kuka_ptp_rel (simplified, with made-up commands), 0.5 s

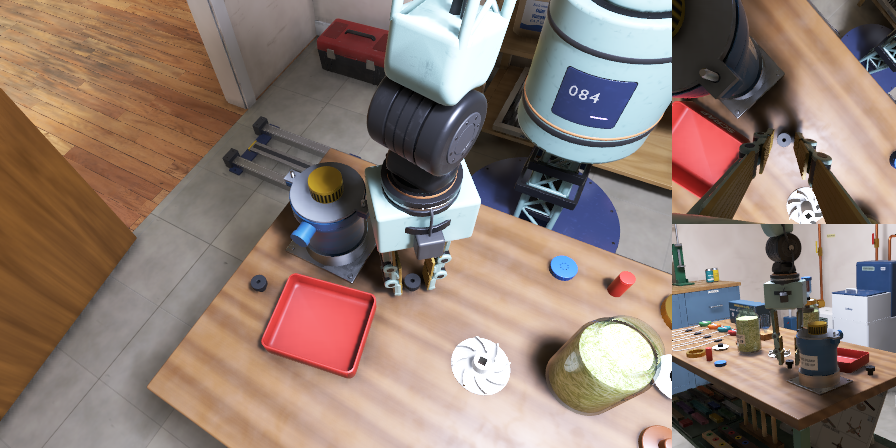R joints 12 44 122 0 14 -51, 653 -137 838, 0 0 -100, -63 77 0, 40. Torso joints 157. Camera 955 -18 1481, -43 -36 -83, -51 85 -11

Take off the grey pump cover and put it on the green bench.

PTP_REL {A1 0.16, A2 -5.39, A3 -0.13, A4 0.17, A5 5.39, A6 17.46}
